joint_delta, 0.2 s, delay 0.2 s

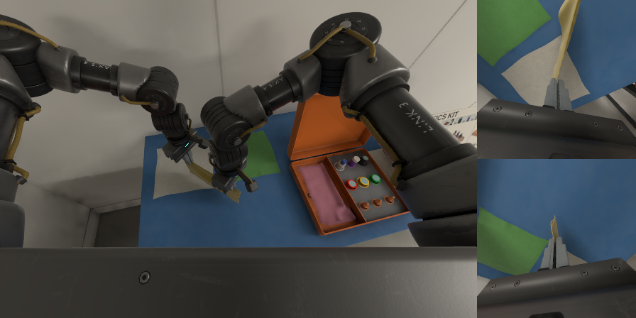R joints 96 -8 -110 111 -69 -2 151, 361 24 152, 0 0 -100, -84 55 0, 2. L joints 98 24 -116 113 -66 -2 -126, 462 178 152, 0 0 -100, -84 54 0, 2. Torso joints 810. Base. Head 0 57. Camera 120 0 692, 54 0 -84, 0 -100 0

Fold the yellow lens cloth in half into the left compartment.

R500499500501499500502501 L500499500500500499501499 B500500354
